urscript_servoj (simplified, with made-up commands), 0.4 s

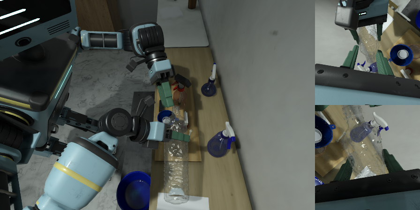R joints 140 53 -99 121 -127 66 5, 603 -207 238, 78 10 -61, 61 -33 72, 67. L joints 114 8 -54 87 -103 69 -86, 572 -123 308, 25 -77 -58, -26 53 -81, 42. Torso joints 321. Base. Camera 571 -426 720, -6 58 -81, 100 3 -5
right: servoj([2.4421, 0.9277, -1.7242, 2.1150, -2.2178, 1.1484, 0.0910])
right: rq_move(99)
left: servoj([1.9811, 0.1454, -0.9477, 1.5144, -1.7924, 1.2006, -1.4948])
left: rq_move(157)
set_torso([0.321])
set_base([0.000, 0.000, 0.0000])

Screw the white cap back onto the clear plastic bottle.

right: rq_move(109)
left: servoj([1.9727, 0.1402, -0.9379, 1.5161, -1.8039, 1.2081, -1.3092])
